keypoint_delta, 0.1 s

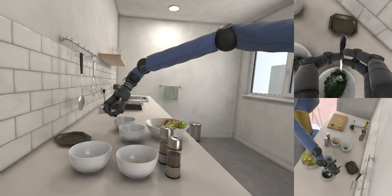R -199 190 842, -47 82 -33, -71 -13 69, 1, tips 0 -15 159, 15 10 160, -15 8 160. Camera 291, 1 10 99, 100 -5 0

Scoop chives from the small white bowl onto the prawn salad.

R503503496508507512513508504t500502498i500497499m500496497
